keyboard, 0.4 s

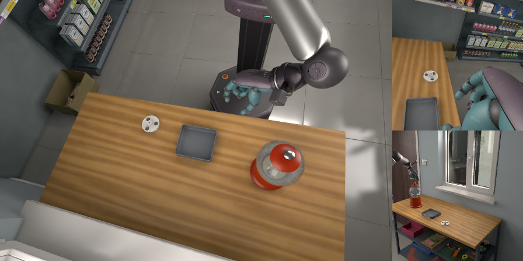R 39 537 273, -33 92 -21, -73 -10 68, 27, tips 15 18 124, 15 76 125, 6 44 74, -10 40 66, -22 39 60. Base. Camera 939, -13 93 35, 99 14 0

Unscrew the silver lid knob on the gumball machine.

> d52 f16 w18 i9 q3 l14
